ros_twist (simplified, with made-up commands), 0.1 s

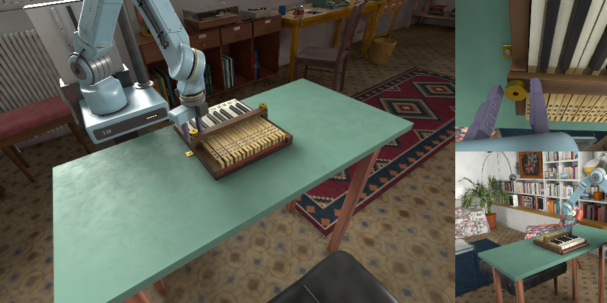R 520 198 89, -1 0 -100, -27 96 0, 38. Base. Camera 1094 -16 479, -68 37 -63, 52 85 -8

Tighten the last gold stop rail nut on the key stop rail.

twist: {linear: {x: -0.034, y: -0.032, z: -0.002}, angular: {x: 0.03, y: 0.02, z: 2.24}}
gripper: {position: 0.038}
cmd_vel: {linear: {x: 0.000, y: 0.000}, angular: {z: 0.00}}
